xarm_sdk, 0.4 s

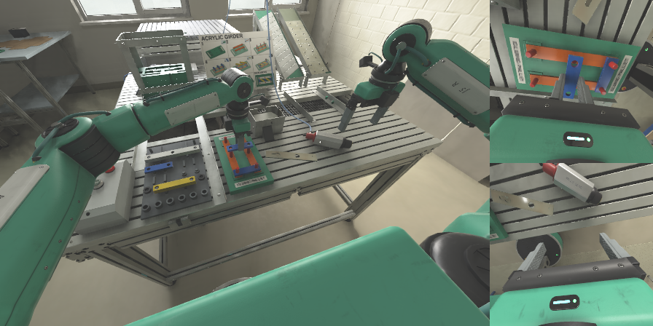R 449 -491 181, 0 -1 -100, 0 -100 1, 110. L 576 -146 80, -1 -1 -100, -100 2 1, 25. Camera 131 -27 483, 65 -20 -74, -30 -95 0
right.set_servo_cartesian([449.2, -490.9, 181.2, 179.7, -0.1, 0.0])
right.set_gripper_position(850)
left.set_servo_cartesian([575.9, -145.5, 79.8, 179.2, -0.8, -91.4])
left.set_gripper_position(191)

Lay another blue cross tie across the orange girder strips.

right.set_servo_cartesian([449.3, -490.7, 181.3, 179.7, -0.1, 0.0])
left.set_servo_cartesian([575.5, -144.9, 74.0, 179.6, 0.0, -89.5])
left.set_gripper_position(5)
